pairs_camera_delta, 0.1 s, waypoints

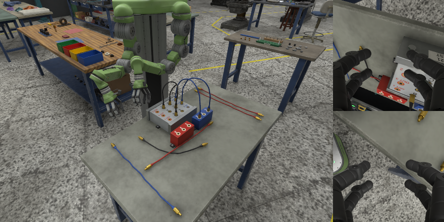R -306 13 1237, 39 85 36, -11 43 -90, 54, tips 19 -35 146, 18 35 146, -18 35 146, -18 -35 147. L -157 -54 1264, 12 98 16, 59 -20 78, 54, tips 18 35 147, 18 -35 147, -18 -36 147, -18 35 147. Base. Camera 852, -1 -80 -60

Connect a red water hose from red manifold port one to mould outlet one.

R: position x=+0 y=+0 z=+0 rotation rx=+0.0 ry=+0.3 rz=-0.3 grip=+1 thumb thumb_x=+0 thumb_y=+0 thumb_z=+0 index index_x=+0 index_y=+0 index_z=+0 middle middle_x=+0 middle_y=+0 middle_z=+0 ring ring_x=+0 ring_y=-1 ring_z=+0 | L: position x=+0 y=+1 z=+0 rotation rx=+0.2 ry=+0.0 rz=+0.0 grip=-1 thumb thumb_x=+0 thumb_y=+0 thumb_z=+0 index index_x=+0 index_y=+0 index_z=+0 middle middle_x=+0 middle_y=+0 middle_z=+0 ring ring_x=+0 ring_y=+1 ring_z=+0 | base forward=+22 left=-61 turn_left=+7.0
